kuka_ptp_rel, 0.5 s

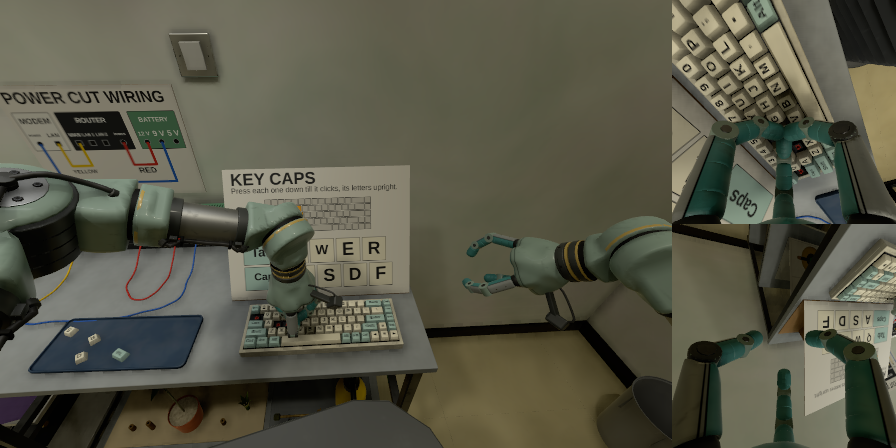R joints -14 59 40 134 108 -98 -7, 394 -406 130, 65 27 -71, 26 80 54, 56, tips 0 -36 147, 31 18 147, -31 18 146. L joints 102 4 -114 95 -102 79 -129, 450 -42 32, 0 0 -100, -97 22 0, 0, tips 0 7 133, 7 -4 133, -6 -4 133. Torso joints 265. Base. Camera 107 -27 535, 77 -22 -60, -28 -96 0

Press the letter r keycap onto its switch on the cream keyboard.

R: PTP_REL {A1 -0.11, A2 -0.02, A3 0.18, A4 0.21, A5 0.04, A6 -0.05, A7 0.13}
R: GRIP(55.7)
L: PTP_REL {A1 7.77, A2 20.17, A3 -2.50, A4 23.38, A5 -19.18, A6 -6.60, A7 22.60}
L: GRIP(22.7)
L: SET_thumb({thumb_x 0.0, thumb_y 15.3, thumb_z 1.4})
L: SET_index({index_x 12.5, index_y -6.7, index_z 2.0})
L: SET_middle({middle_x -13.4, middle_y -8.4, middle_z 1.0})
